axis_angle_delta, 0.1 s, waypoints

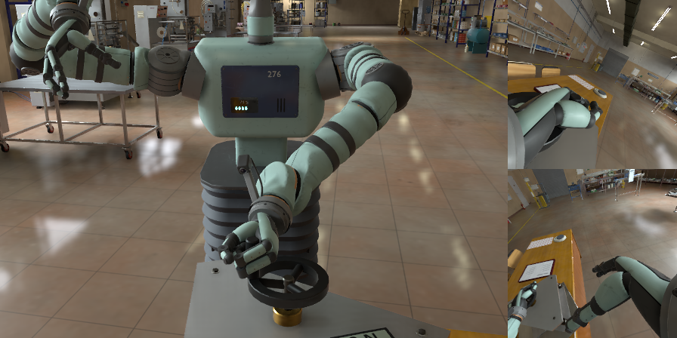R 495 -261 501, 32 71 -63, 74 -60 -30, 81, tips 13 -10 103, 18 89 104, 3 90 105. L 722 -35 287, 55 -78 -30, -82 -57 0, 0, tips 29 -54 85, 17 -36 54, 4 -34 54. Camera 1241 37 601, -94 -5 -33, -5 100 -1

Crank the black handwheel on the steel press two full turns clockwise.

right position: -0.1 0.0 0.1; rotation: -0.55 -0.82 0.19 0.1
left position: -3.8 2.0 0.0; rotation: -0.15 -0.24 0.96 0.6; thumb: 0.1 -0.1 0.0; index: 0.0 -0.1 0.0; middle: 0.0 -0.1 -0.1
